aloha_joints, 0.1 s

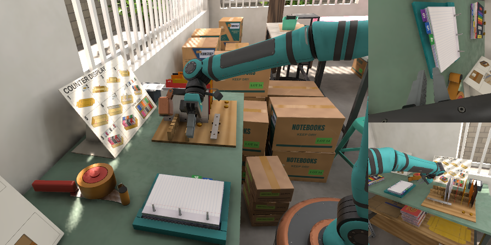R joints 35 3 107 45 89 -27, 608 -193 933, 23 71 -67, 20 64 75, 13. Base. Camera 669 472 1369, -5 -86 -51, -99 9 -5
[0.617, 0.051, 1.873, 0.793, 1.546, -0.470, 0.12, 0.000, 0.000, 0.000]

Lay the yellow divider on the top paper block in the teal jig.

[0.676, 0.075, 1.743, 0.642, 1.600, -0.443, 0.12, 0.000, 0.000, 0.000]
